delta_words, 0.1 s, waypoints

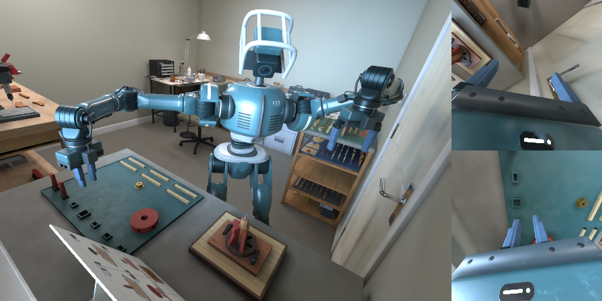R -396 434 547, 0 100 0, 35 0 94, 26. L 418 255 595, 0 100 0, 99 0 11, 110. Base. Camera 575, 5 46 89, 99 -10 0

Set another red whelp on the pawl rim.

R left 36 down 6 away 17 cw 4 L near 1 B500500500
